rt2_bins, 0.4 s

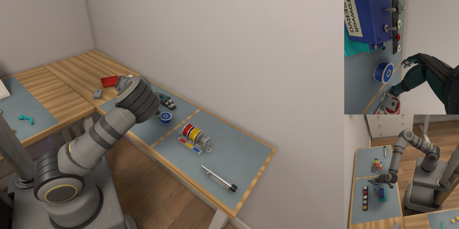R 468 260 57, 38 -60 -71, 85 53 0, 75, tips 13 -5 105, 18 83 105, 3 83 105. Base. Camera 163 -351 629, 37 66 -66, 89 -44 6

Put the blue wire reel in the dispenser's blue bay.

0 128 128 122 128 128 128 18 128 128 128 128 128 128 128 128 128 128 128 128
